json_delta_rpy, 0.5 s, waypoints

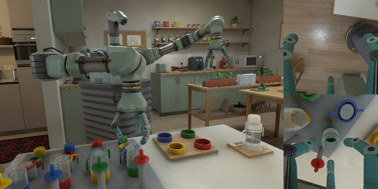R 484 -401 135, 0 0 -100, 61 79 0, 63, tips 0 -40 147, 35 20 147, -34 20 147. L 526 339 336, 0 0 -100, 0 -100 0, 142, tips 0 82 147, 71 -41 147, -71 -41 147. Base. Camera 858 -842 373, -60 78 -17, 80 60 -4

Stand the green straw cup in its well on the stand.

{"right": {"position": {"x": 0.1, "y": 0.7, "z": -59.7}, "thumb": {"thumb_x": 0.0, "thumb_y": 0.3, "thumb_z": -0.2}, "index": {"index_x": -0.1, "index_y": -0.5, "index_z": 0.1}, "middle": {"middle_x": -0.4, "middle_y": 0.1, "middle_z": 0.1}}, "left": {"position": {"x": 0.1, "y": -0.2, "z": -0.1}}}
